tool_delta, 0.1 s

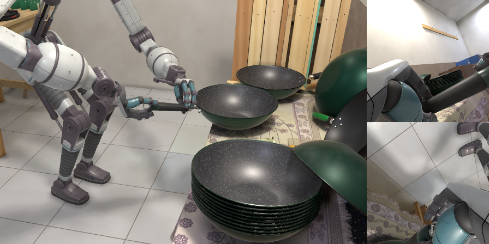R -118 676 1426, 92 19 34, -33 85 41, 45, tips 21 25 153, 30 90 155, 6 90 154. L 22 695 1481, 10 61 -79, -39 75 53, 23, tips 22 -37 153, 29 -80 155, 6 -81 154. Base. Camera 1347, 1 46 89, 100 -2 0

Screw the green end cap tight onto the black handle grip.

R501500499501501491499t500500500i500500500 L500500500500500500485t504480494i500515496m500504499 B500500500
